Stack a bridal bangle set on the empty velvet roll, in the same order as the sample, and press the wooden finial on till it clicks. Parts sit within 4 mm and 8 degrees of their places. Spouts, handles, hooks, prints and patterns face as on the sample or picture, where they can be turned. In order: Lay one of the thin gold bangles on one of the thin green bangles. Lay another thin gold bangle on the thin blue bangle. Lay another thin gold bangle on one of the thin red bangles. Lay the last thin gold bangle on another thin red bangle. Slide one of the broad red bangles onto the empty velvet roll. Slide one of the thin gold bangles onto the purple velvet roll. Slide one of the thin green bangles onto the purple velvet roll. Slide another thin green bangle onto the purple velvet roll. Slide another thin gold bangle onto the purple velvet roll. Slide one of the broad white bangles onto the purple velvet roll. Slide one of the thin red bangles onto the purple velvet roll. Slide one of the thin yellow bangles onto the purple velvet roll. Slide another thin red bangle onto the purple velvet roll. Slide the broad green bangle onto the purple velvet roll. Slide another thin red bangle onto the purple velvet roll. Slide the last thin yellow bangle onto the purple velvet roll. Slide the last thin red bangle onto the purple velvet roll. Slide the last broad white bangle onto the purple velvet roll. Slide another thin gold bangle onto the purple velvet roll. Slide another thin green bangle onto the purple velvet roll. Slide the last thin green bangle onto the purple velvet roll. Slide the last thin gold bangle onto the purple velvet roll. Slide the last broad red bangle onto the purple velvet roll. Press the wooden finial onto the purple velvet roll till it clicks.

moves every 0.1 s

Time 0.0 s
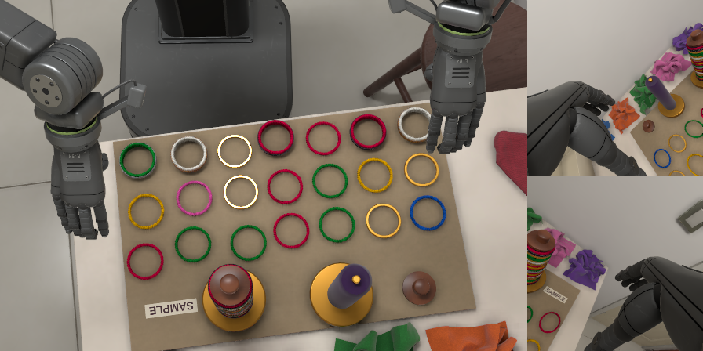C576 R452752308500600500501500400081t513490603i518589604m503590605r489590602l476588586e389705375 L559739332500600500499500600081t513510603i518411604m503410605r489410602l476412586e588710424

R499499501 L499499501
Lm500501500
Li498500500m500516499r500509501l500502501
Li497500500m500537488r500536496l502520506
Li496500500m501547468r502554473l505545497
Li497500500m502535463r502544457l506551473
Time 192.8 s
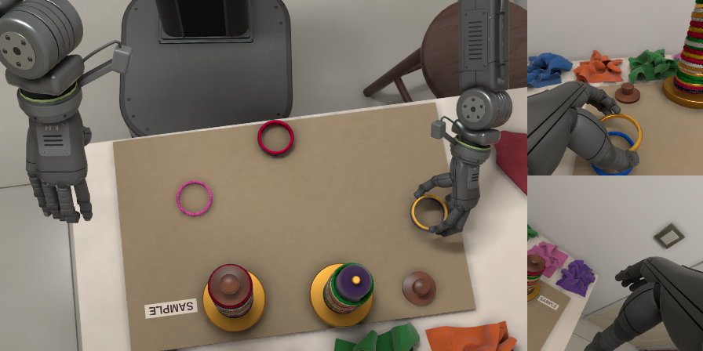C576 R452725308500600500501500400081t513490603i518589604m503590605r489590602l476588586e389678375 L575826318444578472462506592055t513493605i520429606m505423605r491465550l482466545e586765420

L468446478500495501500
L468443477500494501500
L469442477500492501500
L472441477499491500500
L473442478499491500500
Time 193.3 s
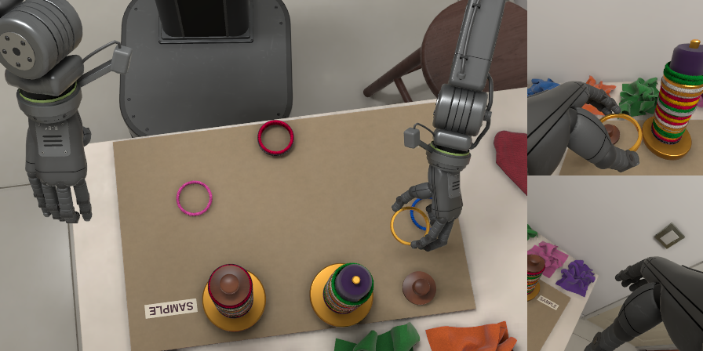C576 R452725308500600500501500400081t513490603i518589604m503590605r489590602l476588586e389678375 L562802307447578467453506588055t513493605i520429606m505423605r491465550l482466545e589758415

L473442477499492500500
L470445474499493500500
L468450472500493500500
L466464470500494500500
L466479469500496500500
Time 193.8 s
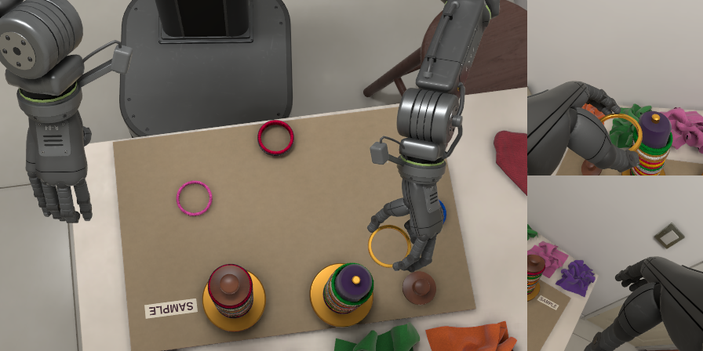C576 R452725308500600500501500400081t513490603i518589604m503590605r489590602l476588586e389678375 L549779294451578461443506582055t513493605i520429606m505423605r491465550l482466545e582762401

L467496470499497500500
L471506474499498500500
L480509484
hold
hold
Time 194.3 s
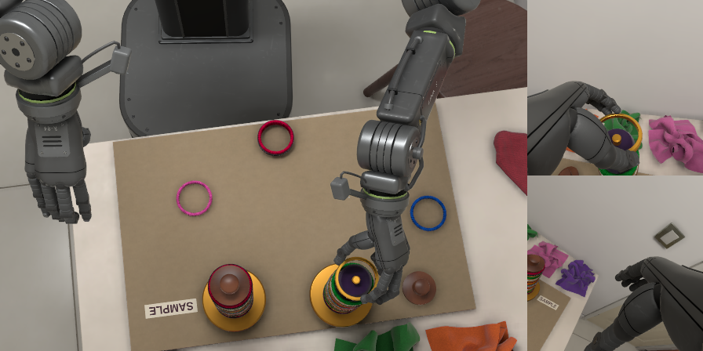C576 R452725308500600500501500400081t513490603i518589604m503590605r489590602l476588586e389678375 L538780284452578459441506580055t513493605i520429606m505423605r491465550l482466545e571765390

hold
hold
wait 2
L500500501
hold
hold
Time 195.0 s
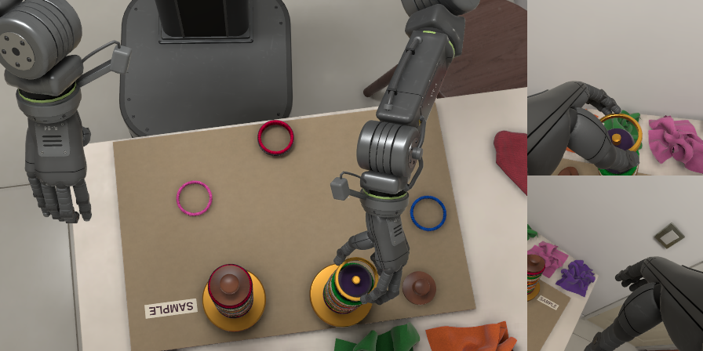C576 R452725308500600500501500400081t513490603i518589604m503590605r489590602l476588586e389678375 L538780284452578459441506580055t513493605i520429606m505423605r491465550l482466545e571766390

hold
hold
L500502502
L500505502
L500510501
L500514501
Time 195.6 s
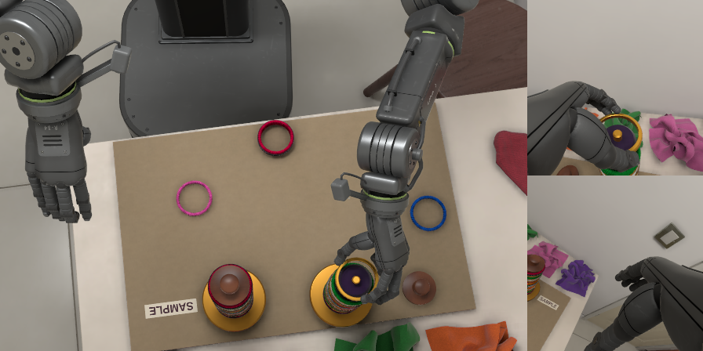C576 R452725308500600500501500400081t513490603i518589604m503590605r489590602l476588586e389678375 L538783284452578459441506580055t513493605i520429606m505423605r491465550l482466545e571766391

L500517501
L500518501500499500500
L499519501
L499519502
L499513502
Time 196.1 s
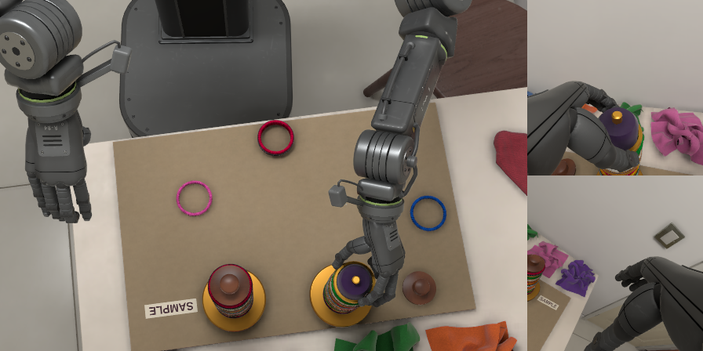C576 R452725308500600500501500400081t513490603i518589604m503590605r489590602l476588586e389678375 L538791284453578458440506580055t513493605i520429606m505423605r491465550l482466545e570769393

hold
hold
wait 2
Lt499496500m500504500
L499499500t500499500m500501500
Lt500501500i500499500m500499500
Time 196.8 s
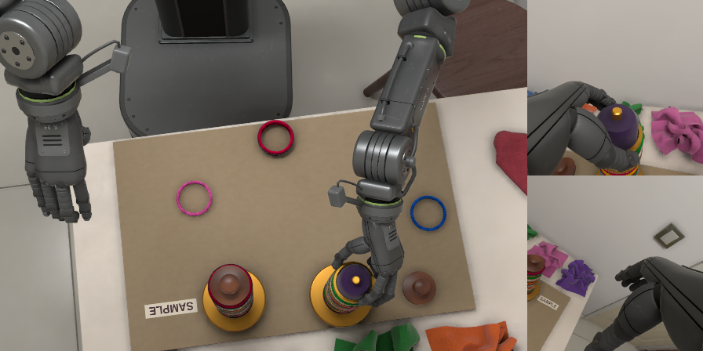C576 R452725308500600500501500400081t513490603i518589604m503590605r489590602l476588586e389678375 L538792284453578458440506580056t513494605i520429606m506423605r491465550l482466545e569770393

Lt500501500i500498500m500499500
L500498501t500502500i500497500m500498500
L501497502t500503500i500497500m500497500
L502495504t500507500i500493500m500494500r500500501l500500501
L504495506t500512500i500488500m500490500r500500502l500501502e507495502
L512496513t499511499i500491500r500500503l500501503
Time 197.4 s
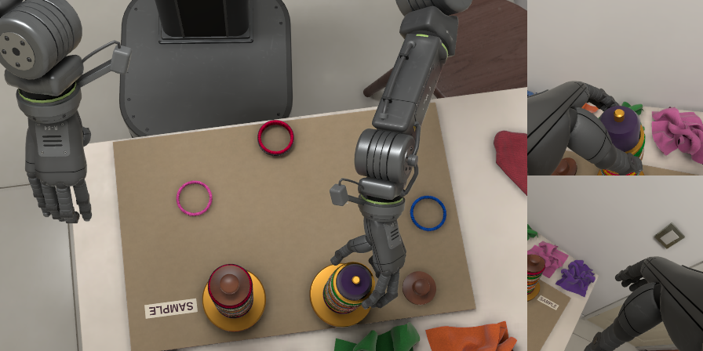C576 R452725308500600500501500400081t513490603i518589604m503590605r489590602l476588586e389678375 L539791285453578458440506580072t513502605i520419606m506415605r491465550l482466546e570769393

L520497519i500494499m500497500l501501503
L523498525500501500500l501501502
L522500528r500500502l500500501
L513507535500502500500l500500502
L503515541500504500500
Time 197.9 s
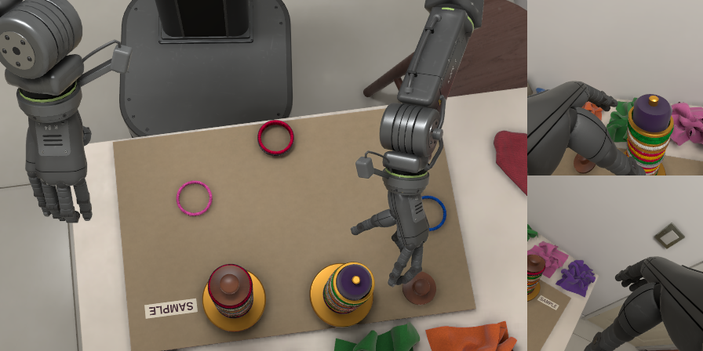C576 R452725308500600500501500400081t513490603i518589604m503590605r489590602l476588586e389678375 L548791296452578459441506580081t513508604i520415606m506412605r491465554l482467549e580766404

L490523546500506500500
L481529547500507500500r500501501
L474532546500508500500
L470533544501508500500
L467532543501509500500e498508525
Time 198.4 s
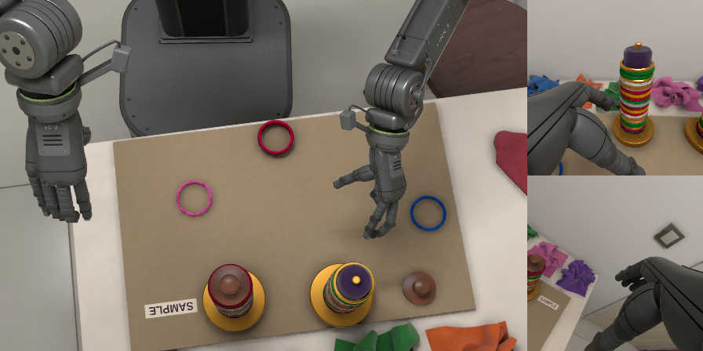C576 R452725308500600500501500400081t513490603i518589604m503590605r489590602l476588586e389678375 L540804316449578464449507586081t513508604i520415606m506412605r491466555l482467550e584768420

L466531542500509500500e496509524
L465530543500509500500
L465529544500509500500
L466527545500509500500
L466526545500509500500
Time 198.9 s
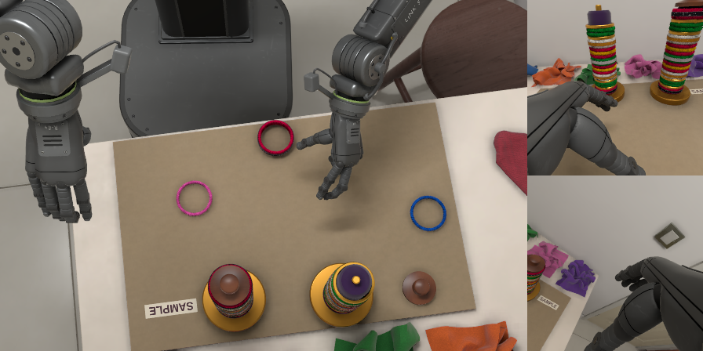C576 R452725308500600500501500400081t513490603i518589604m503590605r489590602l476588586e389678375 L525818336444578471462507592081t513508604i520415606m506412605r491466555l482467550e581773433

L467526545501508500500
L469526544501507501500
L474526535500505501500
L481524525500503500500
L489516513
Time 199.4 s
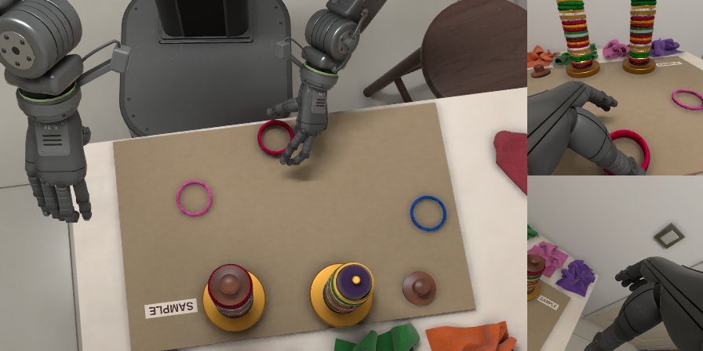C576 R452725308500600500501500400081t513490603i518589604m503590605r489590602l476588586e389678375 L512829353441578477471506595081t513508604i520415606m506412605r491466555l482467550e574779445

L495508506
hold
hold
hold
L500506500t500495501i500500499m500502500
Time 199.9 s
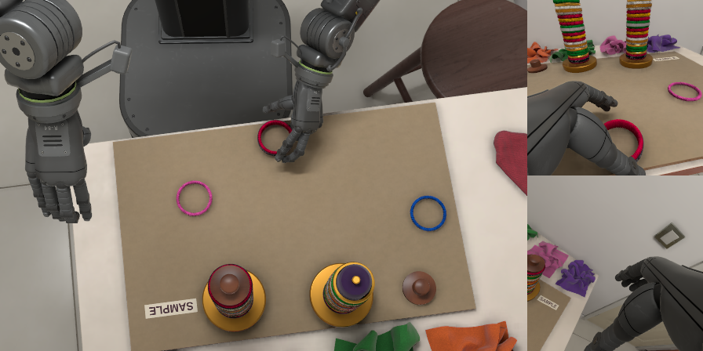C576 R452725308500600500501500400081t513490603i518589604m503590605r489590602l476588586e389678375 L511832354442578477471506595081t513508604i520415606m506412605r491466555l482467550e572780446

L500512500t500489501i500506500m500508500
L500511500t500486501i500509500m500511500
L500504501t500489500i500506499m500512500
Lt500498500m500510500
Li500493499m499500500
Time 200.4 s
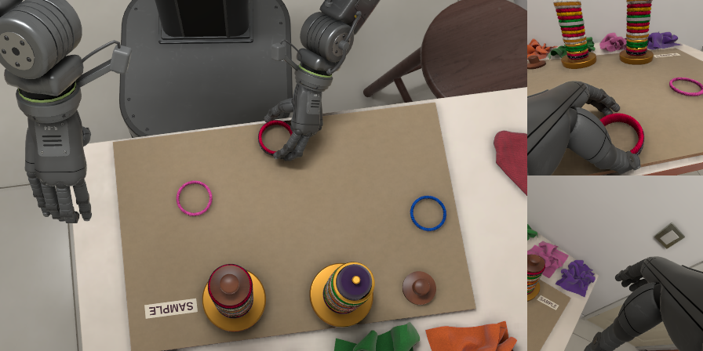C576 R452725308500600500501500400081t513490603i518589604m503590605r489590602l476588586e389678375 L511835354441578477471506595060t513497605i520425606m506425606r491466555l482467550e571781446

Lt500495500i500495500m500501500l500500499
Lt500490500i500499500r500500497l501500498
Lm500503500
Lt500494500m500505499l501500498
L499497501i500501500m500507499r500500498l500500498e504497496
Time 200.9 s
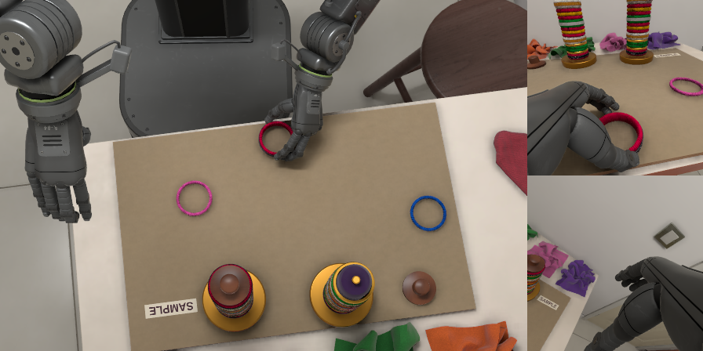C576 R452725308500600500501500400081t513490603i518589604m503590605r489590602l476588586e389678375 L511835354442578477471506595059t513494605i520422606m505423605r492466552l482467548e571781446

L500494500r500500498l500500498e506496495
L501485496i500501500r500500498l500500498e509494493
L504475490t499494500r500500498l501499498
L509465479500498500500
L514460469500496500500
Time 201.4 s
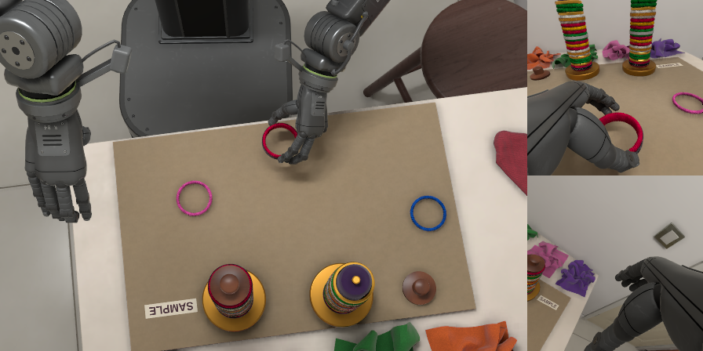C576 R452725308500600500501500400081t513490603i518589604m503590605r489590602l476588586e389678375 L514825349442578476469506595058t513494605i520423606m505423605r492466550l483466545e575778442

L516458462500495500500r500499499l500499499
L517458460500494500500
L517457460499493500500
L517456460499493500500e507490467
L516456461499493500500e505491466
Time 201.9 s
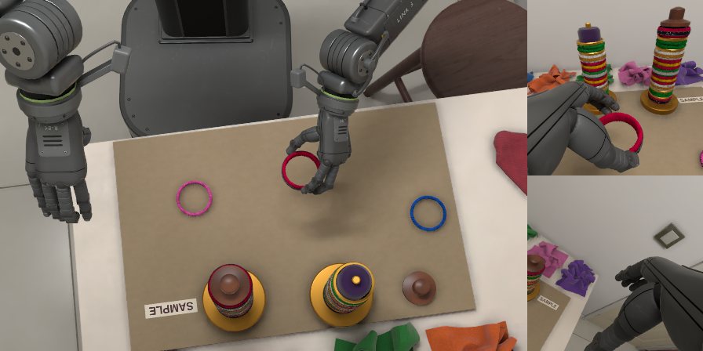C576 R452725308500600500501500400081t513490603i518589604m503590605r489590602l476588586e389678375 L521806330444578471460506592058t513494605i520423606m505423605r492465549l482465544e580774428

L515455461499492500500e502491465
L515455462500492500500e499493465
L515454462500492500500e496493464
L515455461500492500500e494494463
L515456460499492500500e492493462
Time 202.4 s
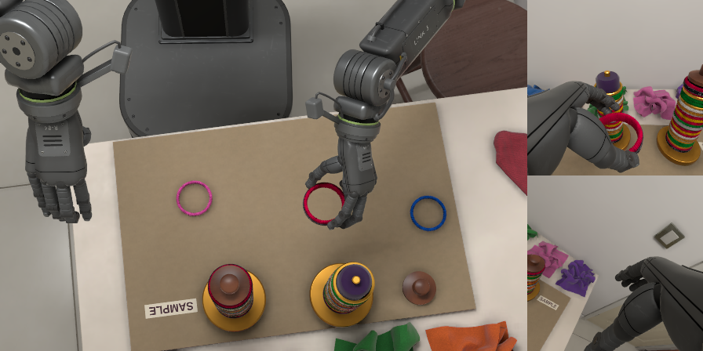C576 R452725308500600500501500400081t513490603i518589604m503590605r489590602l476588586e389678375 L529786312448578464449506586058t513494605i520423606m505423605r492465549l482465544e580770412

L515459458499493500500
L516463456499493500500
L515474456500494500500
L514486457500495499500
L513500462499496499500
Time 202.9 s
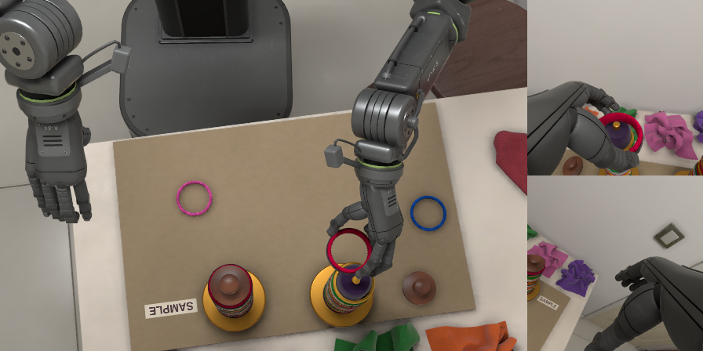C576 R452725308500600500501500400081t513490603i518589604m503590605r489590602l476588586e389678375 L536774291452578460442506581058t513494605i520423606m505423605r492465549l482465544e575766395

L511509468
L507509480
L503505492
hold
hold
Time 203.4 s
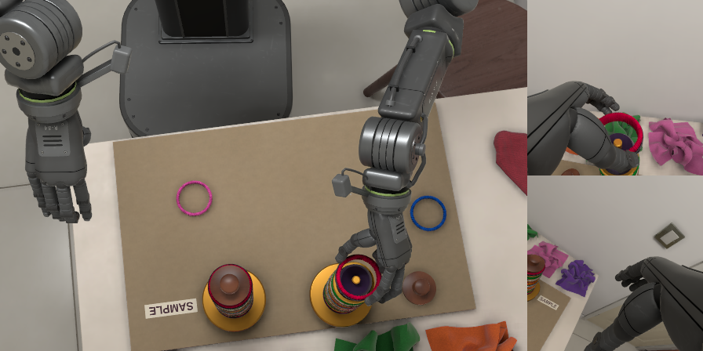C576 R452725308500600500501500400081t513490603i518589604m503590605r489590602l476588586e389678375 L538777284453578458440507580058t513494605i520423606m505423605r492465549l482465544e571766390

hold
L499502500
L499505499
L499510500
L499514501
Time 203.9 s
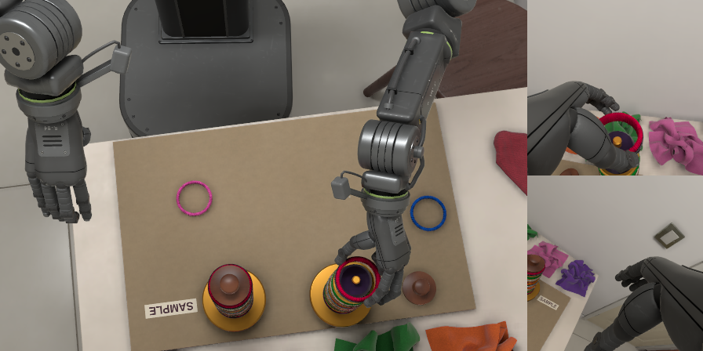C576 R452725308500600500501500400081t513490603i518589604m503590605r489590602l476588586e389678375 L538780284453578458440507580058t513494605i520423606m505423605r492465549l482465544e570767390

L499517502
L499517501
L499518501
L499517501
L499511501
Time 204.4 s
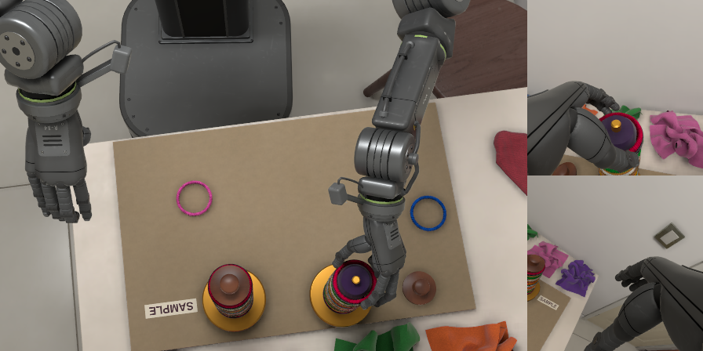C576 R452725308500600500501500400081t513490603i518589604m503590605r489590602l476588586e389678375 L538788284453578458440507580058t513494605i520423606m505423605r492465549l482465544e569770392

hold
L500501502501500500500
hold
L500501501
Lt499496500m500504500r500499499
Lt500498500m500501500r500499500
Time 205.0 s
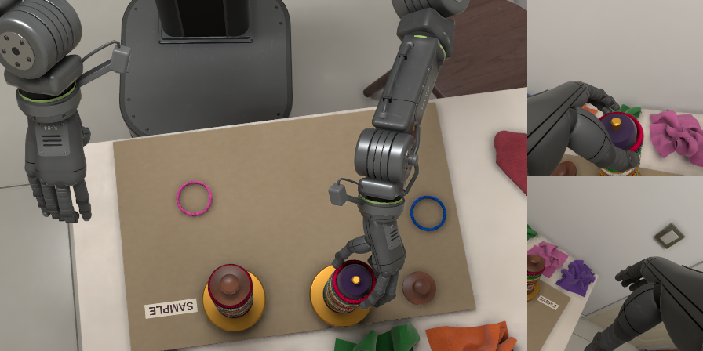C576 R452725308500600500501500400081t513490603i518589604m503590605r489590602l476588586e389678375 L538788284453578459441506580059t514494605i520423606m506422605r492465549l482465544e569770392

L499500501t500501500i500499500m500499500r500501500
Li500498500m500499500r500501500
L500499501t499502500i500498500m500498500
L500497501t499503500i500497500m500498500
L501496502t500508500i500494500m500495500r500500501l500500501
L502495504t500509500r500500503l500500502
L505495506l500500503
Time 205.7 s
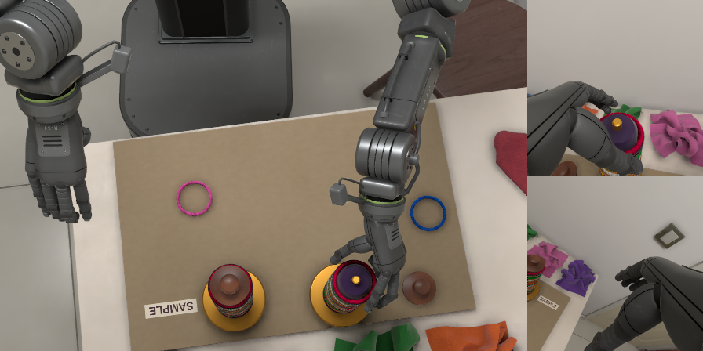C576 R452725308500600500501500400081t513490603i518589604m503590605r489590602l476588586e389678375 L539787284453578459440506580074t513502605i520415606m506417605r492466550l482465545e569770392

L513495513i500501500l500501504e514494511
L521497520m499499501r500500502
L526500522l500501502
L527504519502501498500i500499499m499500500r500500502l500501502
L525516509505502494500l500500501
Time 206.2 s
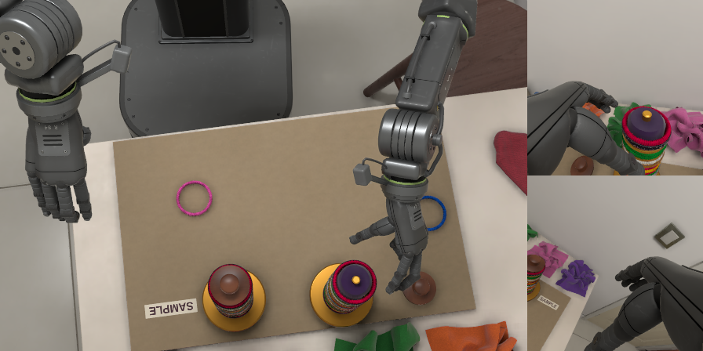C576 R452725308500600500501500400081t513490603i518589604m503590605r489590602l476588586e389678375 L548787291453578459441506580077t513505605i520417606m505416606r492466553l482467549e577767400

L524528499509504489500r500500502l501500501
L523536493512505485500
L522537492513506483500
L522536493513506483500
L523535495513506482500
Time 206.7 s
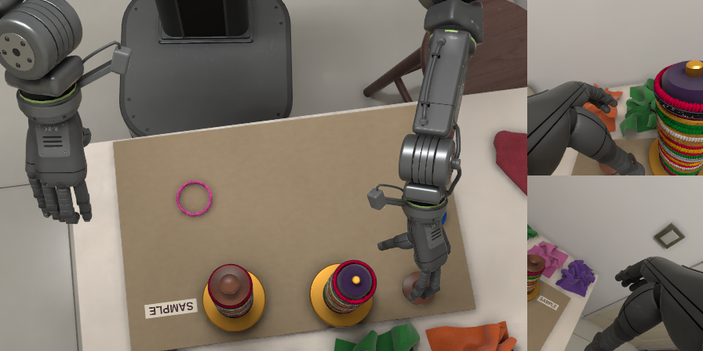C576 R452725308500600500501500400081t513490603i518589604m503590605r489590602l476588586e389678375 L559803289469592477448504586077t513505605i520416605m505416605r492466555l483467550e575765395

L526536496512506482500
L527537495511506482500
L524537495509505485500
L519535495507503488500
L511523497
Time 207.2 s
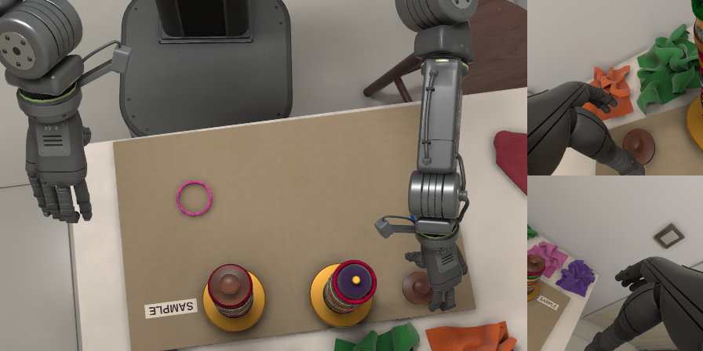C576 R452725308500600500501500400081t513490603i518589604m503590605r489590602l476588586e389678375 L571820287491599495457501590077t513505605i520416605m505416605r492466555l483467550e568764386

L504511499
L500501501500500499500
hold
hold
hold
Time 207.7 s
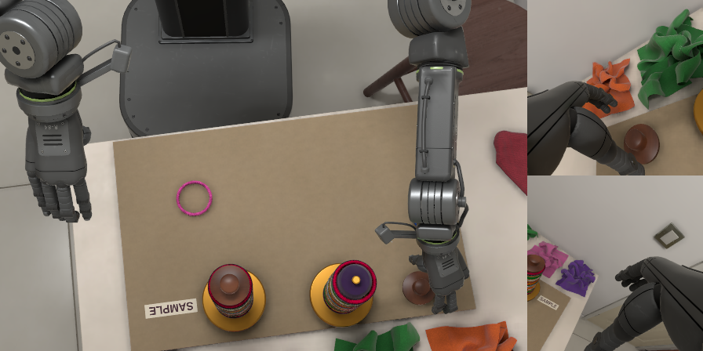C576 R452725308500600500501500400081t513490603i518589604m503590605r489590602l476588586e389678375 L573823287494600496457501590077t513505605i520416605m505416605r492466555l483467550e566764384

hold
hold
L498498500
hold
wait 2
L500503502t500499499i500504500m500503500
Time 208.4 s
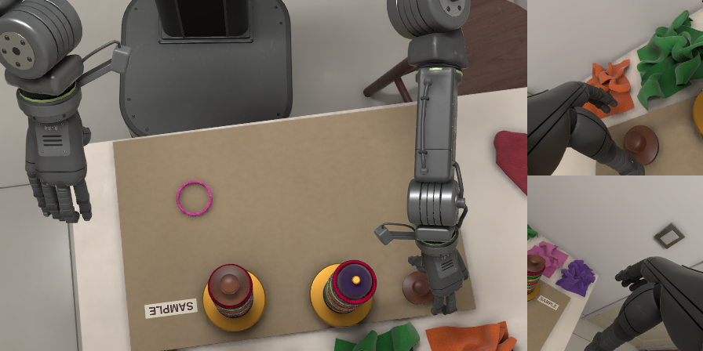C576 R452725308500600500501500400081t513490603i518589604m503590605r489590602l476588586e389678375 L572823287494600496457501590077t513505605i520416605m505416605r492466555l483467550e566764384

L500508502t500496499i500506500m500505500
L499513502i500506500m500505500
L499515501t499495500i500506500m500505500
L499516501t500493500i500506500m500505500
L499515501t500493500i500506500m500505500
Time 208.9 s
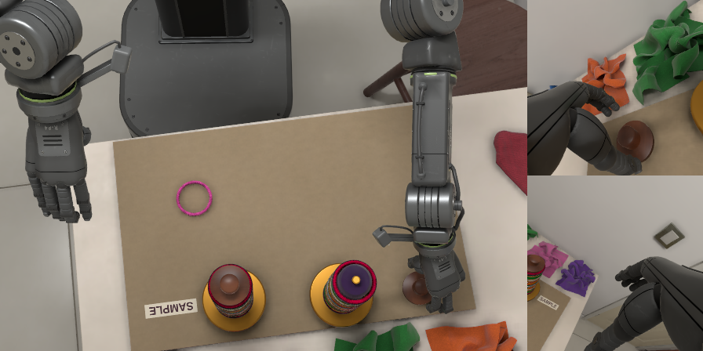C576 R452725308500600500501500400081t513490603i518589604m503590605r489590602l476588586e389678375 L572829287494600496457501590062t513499604i520425605m505423605r492466555l483467550e563766383

L499513501t500494500i500506500m500505500
L499510501t500494500i500506500m500505500
L499507502t500494500i500506500m500505500
L499505502t500495500i500505500m500505500
Lt500495500i500505500m500505500
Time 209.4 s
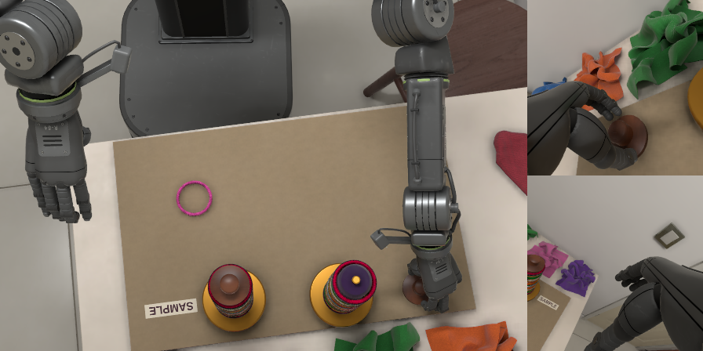C576 R452725308500600500501500400081t513490603i518589604m503590605r489590602l476588586e389678375 L572834287494600496457501590044t513489604i520434605m505431605r492466555l483467550e560767381

Lt500496500i500505500m500505500
Lt500496500i500505500m500505500
Lt500496500i500504500m500505500
Lt500496500i500504500m500505500
Lt500496500i500504500m500505500
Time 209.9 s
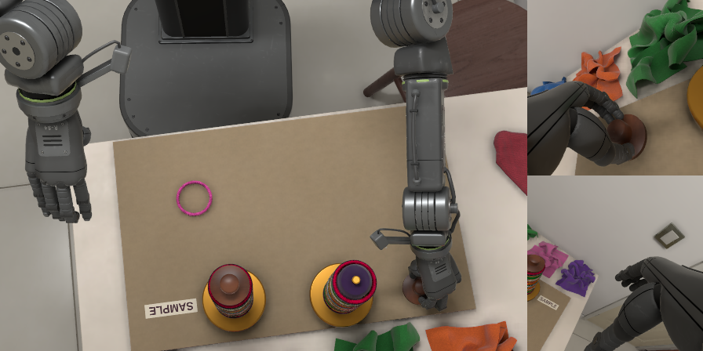C576 R452725308500600500501500400081t513490603i518589604m503590605r489590602l476588586e389678375 L572834287494600496457501590031t513483604i520441605m505439605r492466555l483467550e560767381

Lt500496500i500504500m500505500
Lt500496500i500504500m501505500
Lt500496500i500504500m501505500
Lt500501500i500504500m501500500
Lt500498500i500501500m500501500
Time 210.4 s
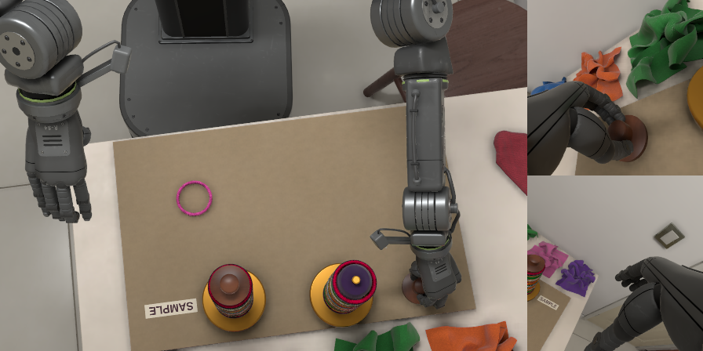C576 R452725308500600500501500400081t513490603i518589604m503590605r489590602l476588586e389678375 L572834287494600496457501590023t513481605i520446605m506444606r492466555l483467550e560767381

L499497501t500491498i499503499m499504498r500500499l500500499
L498487501t501486497i499504499m499506498r500500498l500500498
L497473501500502499500t501489498i499503499m500505498
L493457501500506500500t501489497i499504498m500505498r500500498l500500498e522488508
L490445500500511500500i499505498m500506498r500500498l500500498
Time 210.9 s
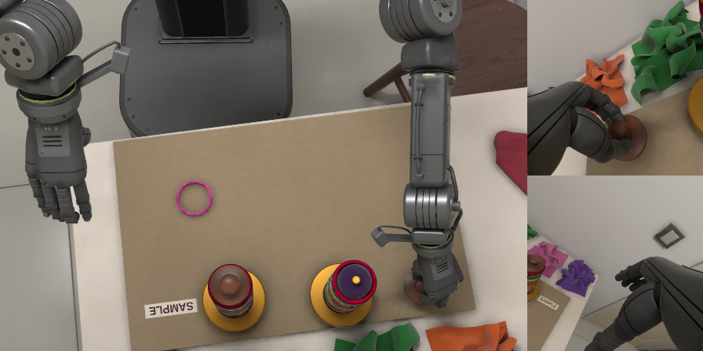C576 R452725308500600500501500400081t513490603i518589604m503590605r489590602l476588586e389678375 L571827286494600496459501591021t513479604i520446605m505444605r492466553l482467548e565765383

L487438500500515500500t501488497i499506498r500500498
L485436500500518500500t501487496m500507497r500500498l501500498
L483436499500520500500t501485496i499507498m500508497r499500498
L482437499500521501500r499500498l500500498
L480437499500522501500r500500498l500500498
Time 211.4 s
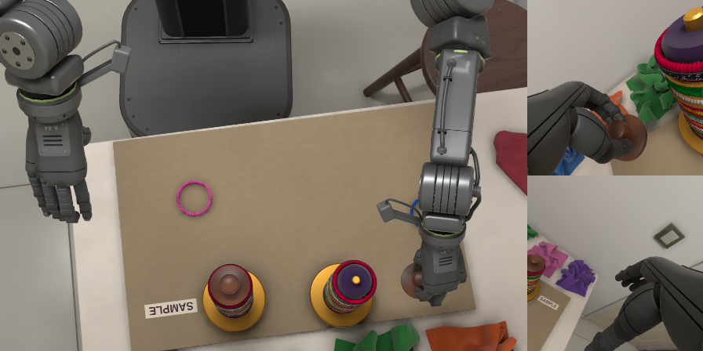C576 R452725308500600500501500400081t513490603i518589604m503590605r489590602l476588586e389678375 L565799286494600498485501599021t513478604i520446605m506444605r492466550l483467546e574756385

L478438499500522501500r500499498
L472443498500521500500
L466450498500519500500
L461465497500516500500r500499499l500499499
L458481497500513500500
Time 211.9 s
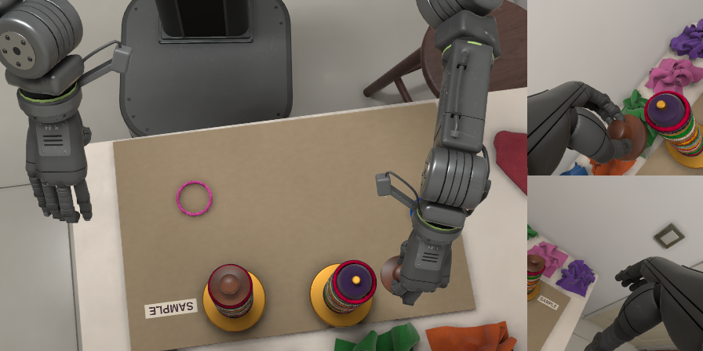C576 R452725308500600500501500400081t513490603i518589604m503590605r489590602l476588586e389678375 L552776285494600500516501599021t513478604i520446605m506444605r492465548l482466544e573748380

L458497497501509501500e485498486
L463507498500506501500
L475507499
L488504500500502500500
hold
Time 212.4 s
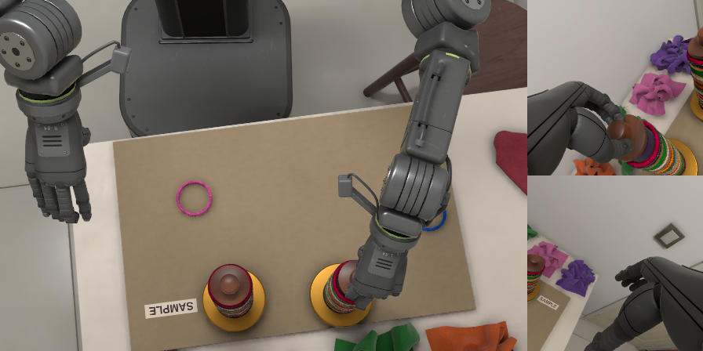C576 R452725308500600500501500400081t513490603i518589604m503590605r489590602l476588586e389677375 L539777283493600501525501597021t513478604i520446605m506444605r492465547l482466543e568749376

hold
L500499502
hold
L499501502499500498500
L499503503498500496500
L499505503
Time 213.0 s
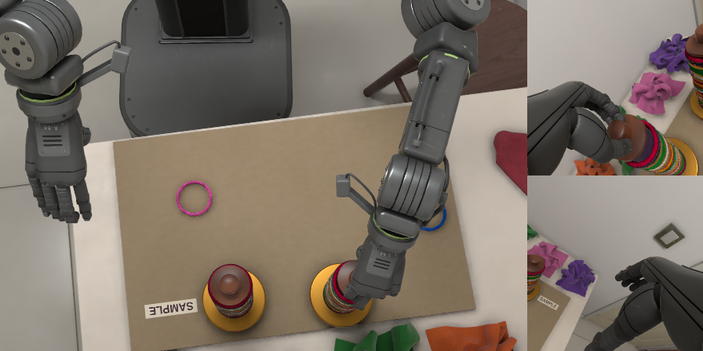C576 R452725308500600500501500400081t513490603i518589604m503590605r489590602l476588586e389678375 L538777283495600500525501597021t513478604i520446605m506444605r492465547l482466543e568749376

L499506502
L499506501
L499506501
L500506501
L500506502
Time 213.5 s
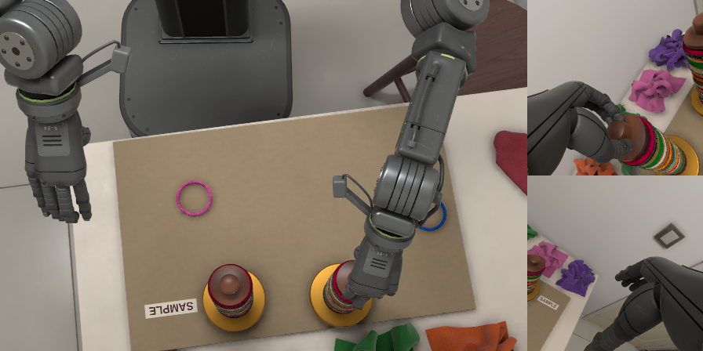C576 R452725308500600500501500400081t513490603i518589604m503590605r489590602l476588586e389678375 L538781284497600499525501597021t513478604i520446605m506444605r492465547l482466543e568750377

L500506502
L500508502
L500508501
hold
hold
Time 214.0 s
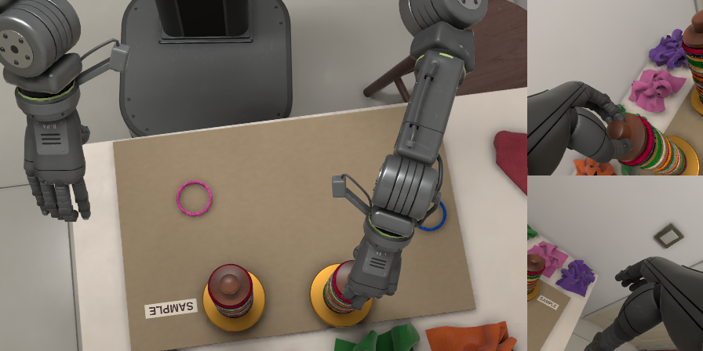C576 R452725308500600500501500400081t513490603i518589604m503590605r489590602l476588586e389678375 L538781284496600499525502597020t513478604i520446605m506444604r492465547l482466543e568751377

L500503501
L500499501
L500497501
hold
L500497502
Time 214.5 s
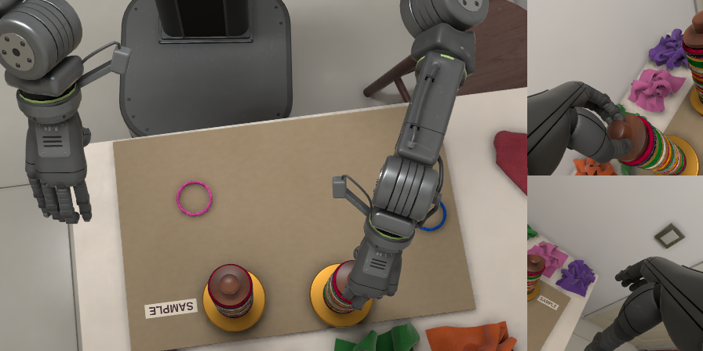C576 R452725308500600500501500400081t513490603i518589604m503590605r489590602l476588586e389678375 L538781284496600500525501597021t513478604i520446605m506444605r492465547l482466543e568751377

L500497502
hold
Lt499485496l500499499
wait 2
L500499501t500493498i500504499m500504499
L500500501t501500500i500501500m500501500l500501501
Lt500501500i500499500m500499500
Lt500501500i500498500m500498500
Lt500502500i500498500m500498500
Lt500503500i500497500m500497500
Lt500508500i500491500m500492500r500500502l501501502
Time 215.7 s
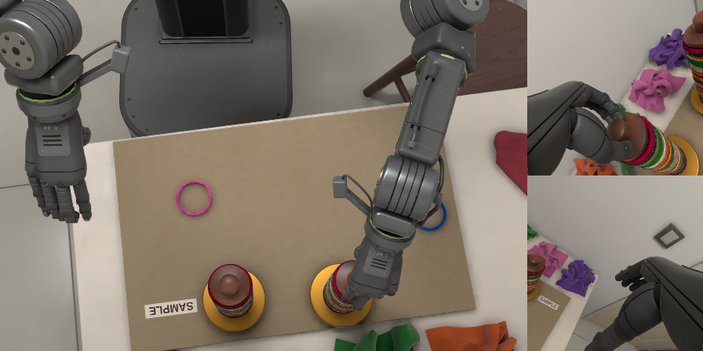C576 R452725308500600500501500400081t513490603i518589604m503590605r489590602l476588586e389678375 L539781284496600499525501597027t513481604i520443605m506441606r492464547l481466543e568751377

L499498502t499513500i500485500m500487500r500501503l501501503
L498489504i500487500m500488500r500502504
L497480508r500501505
L494476518i500497500l500500503
L492479529r500500504
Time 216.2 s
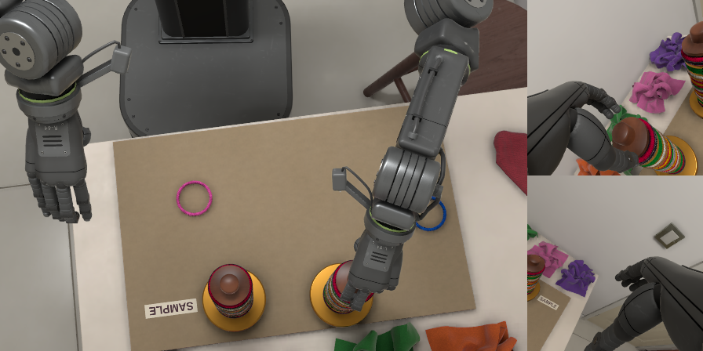C576 R452725308500600500501500400081t513490603i518589604m503590605r489590602l476588586e389677375 L538776286497600499525502597054t512494604i520428605m506427606r492466553l482467547e570749378

L489484542r500500502e526491521
L486489550500500500500l500500501e529491526
L484495555l500500501e529489529
L484499555e526489528
L485501549e520491524
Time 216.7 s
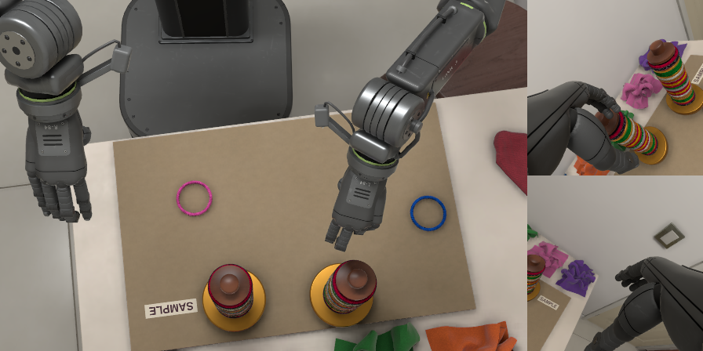C576 R452725308500600500501500400081t513490603i518589604m503590605r489590602l476588586e389677375 L532771307497600498525503597055t512495604i520428605m506427606r492466555l482467549e583745389

L488501540e514493518
L492501525e507497510
hold
L498500504
hold
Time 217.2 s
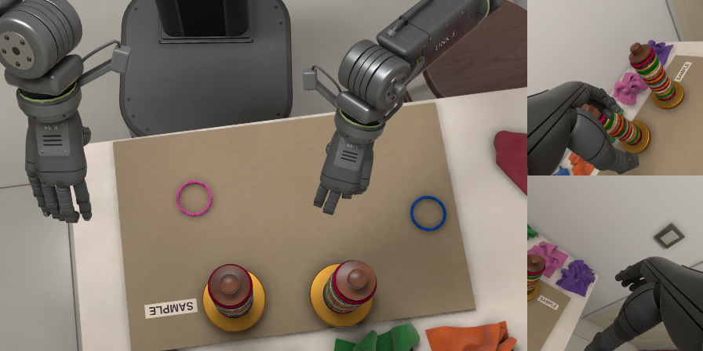C576 R452725308500600500501500400081t513490603i518589604m503590605r489590602l476588586e389678375 L529772317497600499525502597055t512495604i520428605m506427606r492466555l482467550e587744395

hold
hold
hold
hold
hold
